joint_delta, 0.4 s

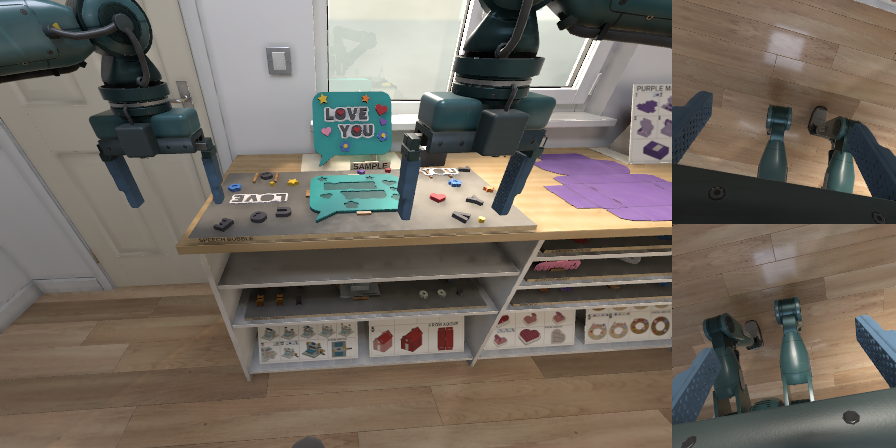R joints 133 43 -102 107 -56 98 -117, 377 -173 246, 0 0 -100, 0 -100 0, 110. L joints 123 37 -106 84 -65 97 -135, 491 200 214, 0 0 -100, 0 -100 0, 110. Torso joints 263. Base. Head -5 35. Camera 115 -8 409, 82 -7 -57, -9 -100 0

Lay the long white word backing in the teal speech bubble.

R499500499498500500498500 L499498500497500500499500 B574481514
